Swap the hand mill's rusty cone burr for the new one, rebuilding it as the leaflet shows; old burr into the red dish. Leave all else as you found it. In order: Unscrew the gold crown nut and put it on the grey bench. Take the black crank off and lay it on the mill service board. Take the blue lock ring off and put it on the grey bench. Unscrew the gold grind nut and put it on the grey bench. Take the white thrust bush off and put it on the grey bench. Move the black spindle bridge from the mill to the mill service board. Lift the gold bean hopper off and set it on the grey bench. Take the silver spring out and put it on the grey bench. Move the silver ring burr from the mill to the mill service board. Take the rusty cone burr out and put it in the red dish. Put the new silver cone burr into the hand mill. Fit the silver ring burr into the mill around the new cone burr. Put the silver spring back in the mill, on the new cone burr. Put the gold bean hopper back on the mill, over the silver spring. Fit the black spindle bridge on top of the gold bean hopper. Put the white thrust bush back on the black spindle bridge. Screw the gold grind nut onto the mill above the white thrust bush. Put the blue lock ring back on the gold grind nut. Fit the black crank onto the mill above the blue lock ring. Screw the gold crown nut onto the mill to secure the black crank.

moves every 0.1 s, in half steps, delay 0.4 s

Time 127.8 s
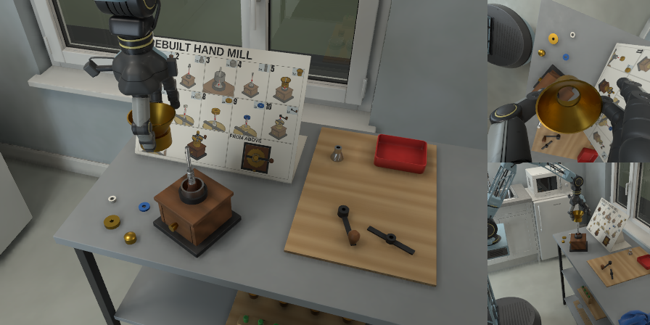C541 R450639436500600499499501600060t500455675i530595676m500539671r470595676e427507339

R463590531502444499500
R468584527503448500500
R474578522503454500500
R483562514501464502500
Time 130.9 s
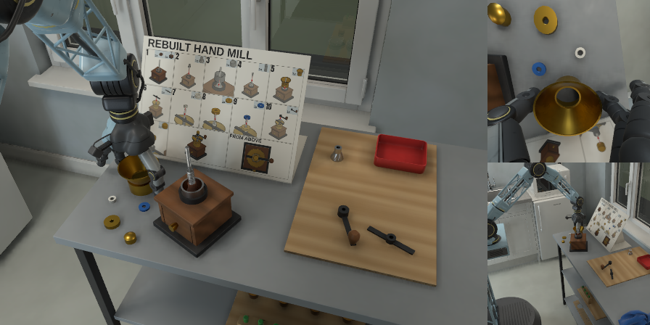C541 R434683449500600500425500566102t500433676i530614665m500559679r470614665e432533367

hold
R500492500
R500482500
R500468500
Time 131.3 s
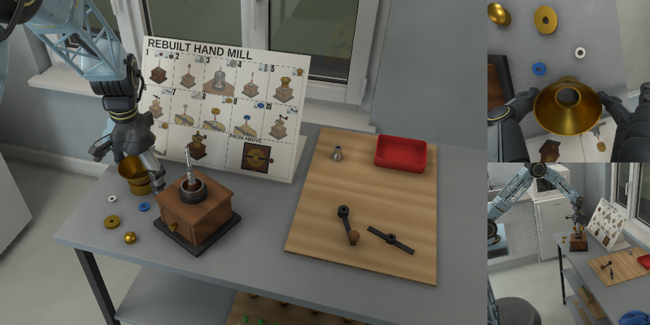C541 R434683449500600500425500566106t500434676i530624657m500563678r470625657e432533367

R502458499
R502450499
R503448497500504500500t500501500m500499500
R512446490500520500500t500505500m500495500
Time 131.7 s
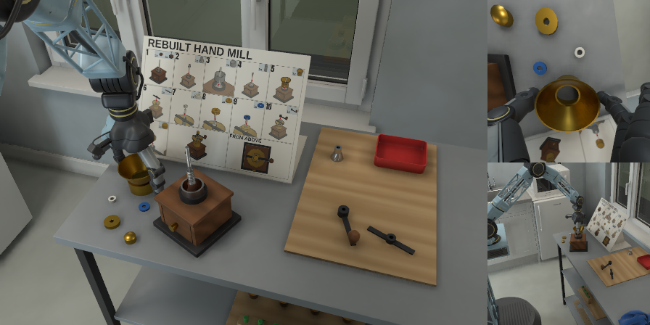C541 R434681450500600500425500566106t500434676i530624657m500563678r470625657e432532366

R526440478498542501500t500508500m500492500
R545432463498562501500t500511500m500489500
R555426454498572501500t500509500m500489500
R561426449500578500500t500507500m500488497
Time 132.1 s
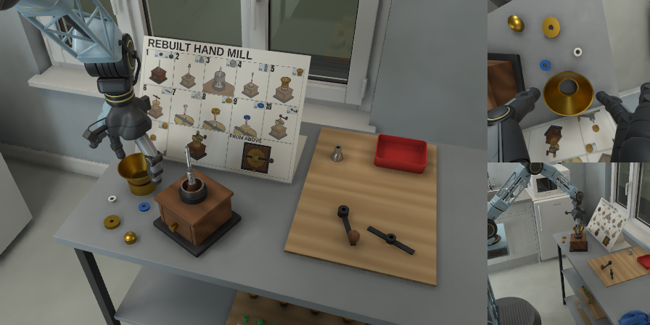C541 R434671449500600500426500567105t500435676i530624657m500563678r470625657e432527362

R563426447500578500500t500505500m500488491
R564428446498578501500t500506500m500489487
R566430445498578501500t500508495m500490485
R566430445497578500500t500510490m500491490
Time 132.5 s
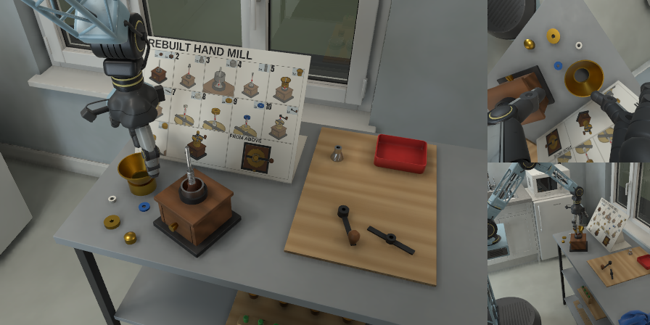C541 R443658442500600500461500592083t500445676i530624657m500551678r470625657e430518353

R564432446497576500500t500511486m500490495
R558438451497568500500t500511486m500490499
R552450459499558498500t500510490m500489499
R537462469500544500500t500507495m500495500
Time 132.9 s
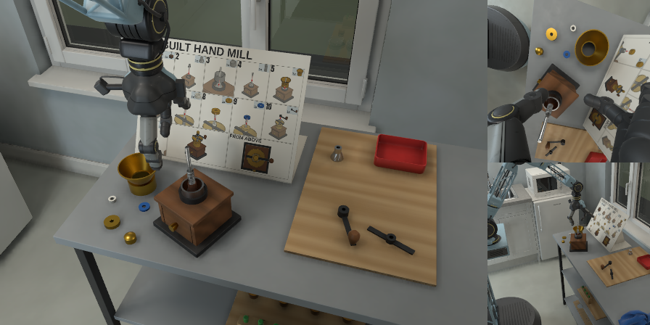C541 R456643431500600501516499599060t500452674i530624657m500535663r470625657e428509341

R525476479500530500500t500505499m500495500
R514494488497516500500t500504500
R505510496t500505501
R500514500t500506501
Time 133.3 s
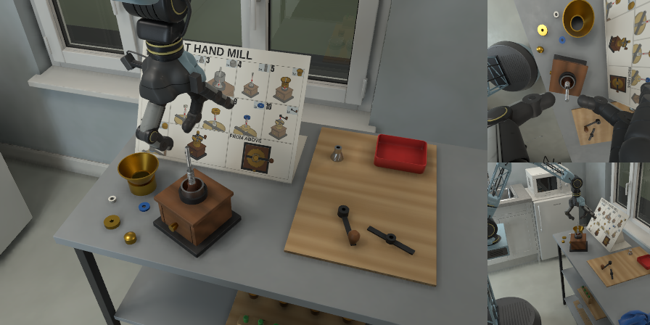C541 R467632421500600501558499581034t500466658i530624657m500524660r470625657e427503331

R500510500500498500500t500506501
Rt500505500
Rt500500499m500498499
Rt500501499i500497502m500495498r500498502
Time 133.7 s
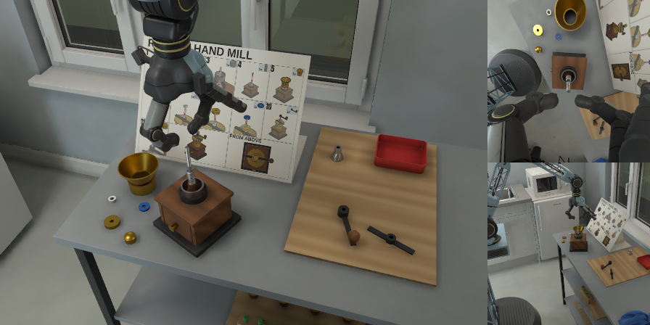C541 R469631419500600500566500575026t500471657i530624657m500520660r470625657e426502330

Rt500502500i500501500m500501500r500499500
Rt500502499i500500501m500498499
Rt500502500i500502498m500503501r500502498
Rr500503497
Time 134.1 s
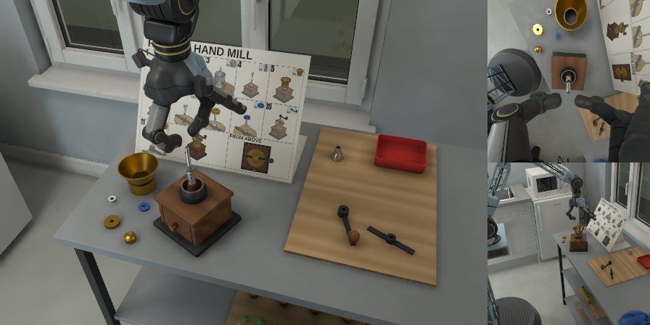C541 R469632419500600500566500575021t500476658i530624657m500519660r470625657e427502330

R500506500m500502501r500503497
R502516499r500505496
R502534499i500503497
R501552502i500503497r500505496
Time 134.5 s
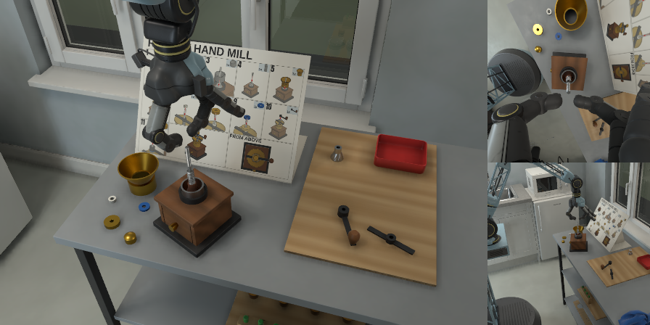C541 R469632419500600500566500575018t500477657i530623658m500519659r470621661e427502330

R500564500i500503497r500504497
R500570500i500503497r500502498
R502562499i500503497
R500546500
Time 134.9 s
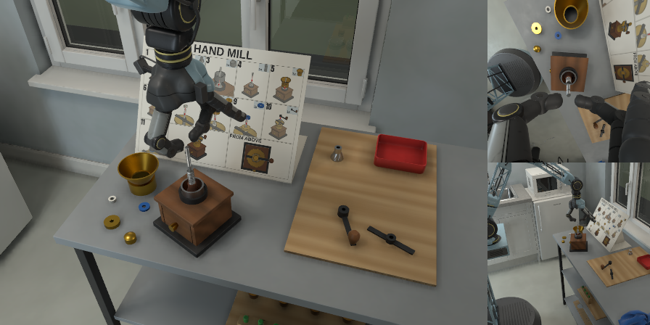C541 R469636419500600500566500575019t500478657i530619662m500520660r470622659e427503332

R500528500t500503500i500508493m500497500
R500516500t500505500m500495500r500502498
R500508500m500495500
Rt500504500m500496500
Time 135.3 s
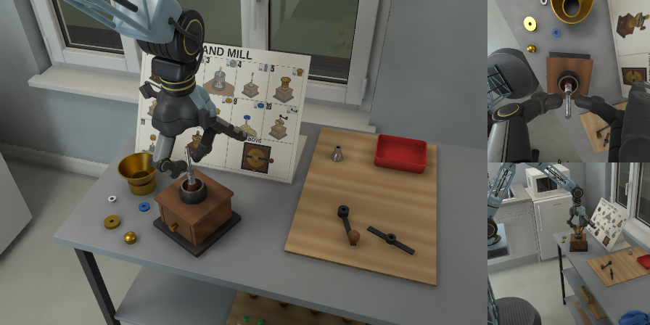C541 R470649419500600500566500575019t500478657i530616664m500520660r470623658e429507338

Rt500500499m500498499r500502498
Rt500502499i500500499m500495498r500499501
Rt500503498i500495504m500493496r500494505
Rt500504499i500492506r500491507
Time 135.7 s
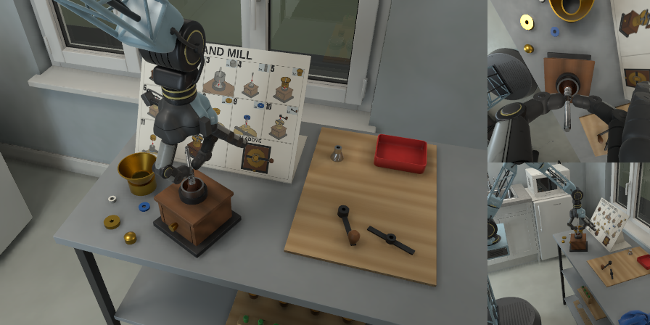C541 R470652420500600500566500575011t500482657i530621661m500516660r470622659e430508340

Rt500504498i500494505m500493497r500491507
Ri500496503r500492506
Rt500505498i500499501r500493505
Ri500498501r500496503
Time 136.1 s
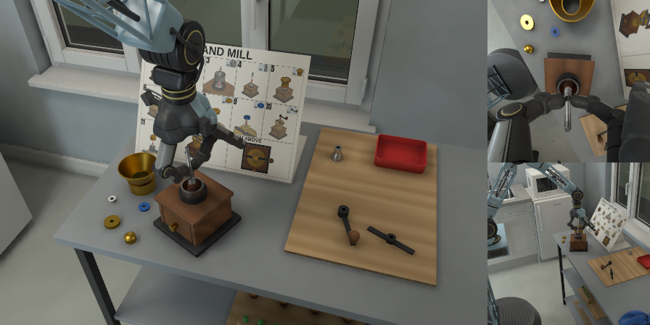C541 R470652420500600500566500575008t500482657i530615665m500513659r470619662e430508340

hold
hold
Ri500496502
hold
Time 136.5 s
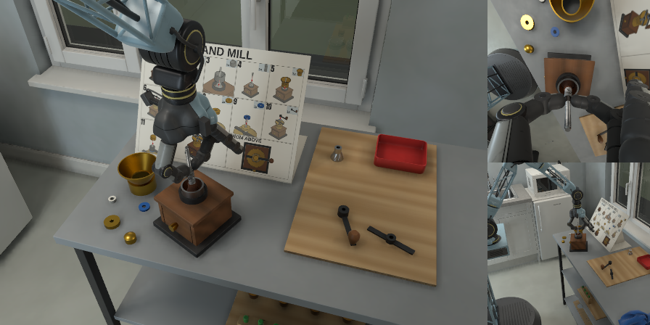C541 R470652420500600500566500575008t500483657i530609669m500513660r470609670e430508340

R500498500i500495503
Ri500495503
R500496500
R500494500
R502488499
R502480499
R500464500
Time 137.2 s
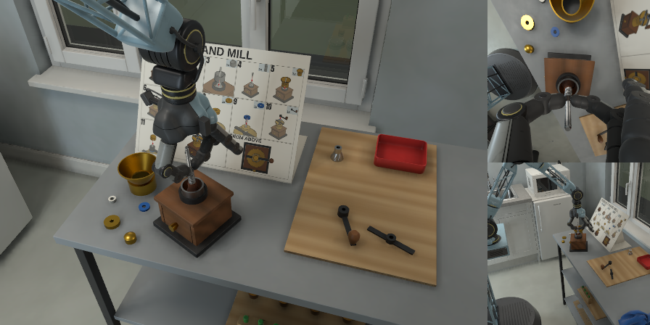C541 R469652420500600500566500575007t500483658i530603673m500513660r470608670e430508340

R500448500
R500438500
R500438500
R500440500
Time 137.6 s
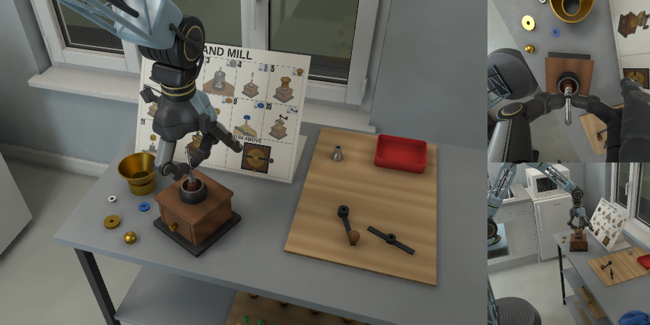C541 R470650419500600500566500575007t500483658i530600674m500513660r470608670e429507339

R500440500
R500440500
R503442497
R520458483
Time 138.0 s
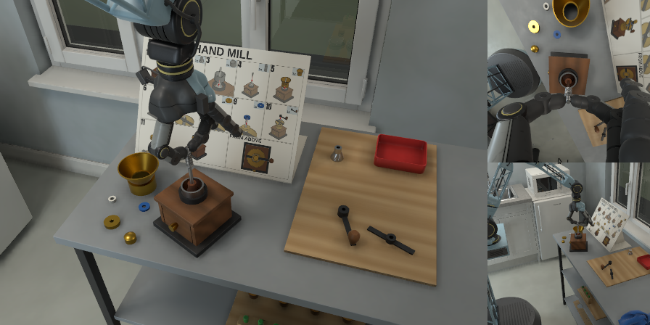C541 R470639419500600500566500575007t500483658i530600674m500513660r470608670e428504333

R540480467
R557516453
R560544447e517502502
R559566448
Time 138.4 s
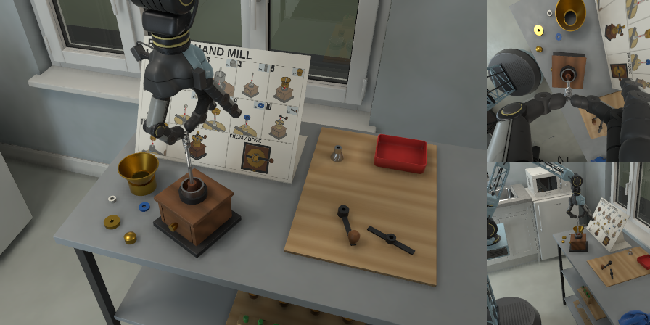C541 R470627419500600500566500575007t500483658i530600674m500513660r470608670e426501328

R554576452
R551582458
R546586462
R537592466
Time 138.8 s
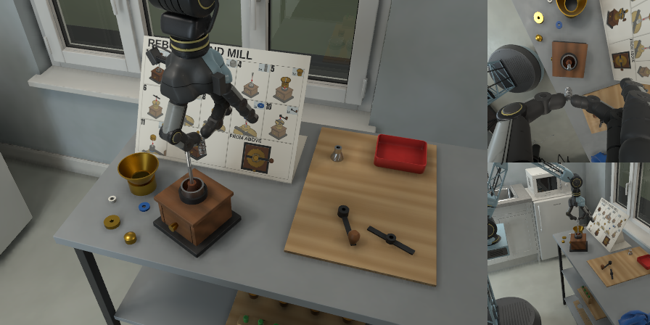C541 R479628411500600500566500575007t500483658i530600674m500513660r470608670e429499325

R531596472
R526598475
R521598482
R514592488
